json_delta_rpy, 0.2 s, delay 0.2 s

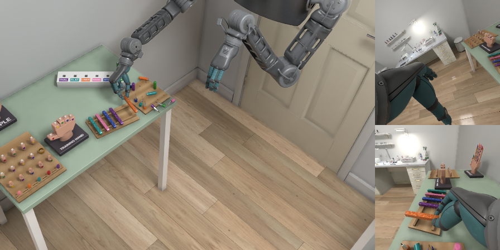R 499 -405 833, 26 52 -82, 90 -44 1, 0, tips 15 35 124, 16 57 125, 6 44 67, -10 40 59. L 460 -3 1138, 0 0 -100, -100 0 0, 96, tips 15 12 123, 21 -106 124, 4 -106 125, -13 -107 122. Base. Camera 1614 468 2301, -58 -29 -76, -51 85 7

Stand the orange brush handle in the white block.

{"right": {"position": {"x": 0.0, "y": 0.0, "z": 0.7}, "thumb": {"thumb_x": 0.4, "thumb_y": 1.1, "thumb_z": 0.1}, "middle": {"middle_x": 0.1, "middle_y": 0.1, "middle_z": -3.2}, "ring": {"ring_x": 0.0, "ring_y": 0.9, "ring_z": -1.0}}}
